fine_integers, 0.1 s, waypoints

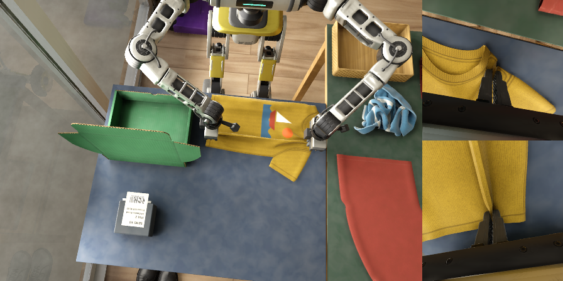R 453 -110 14, 1 0 -100, 100 -1 1, 3. L 465 266 14, 1 0 -100, 100 -2 1, 4. Base. Camera 855 -78 1220, -29 -3 -96, -8 100 0
45261,-11003,1443,22342,22024,57,347,46457,26590,1442,22394,21924,101,418,0,0,0

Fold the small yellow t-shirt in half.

45094,-11103,1043,22407,22042,-17,0,46332,26668,1141,22453,21976,9,570,-30,0,8
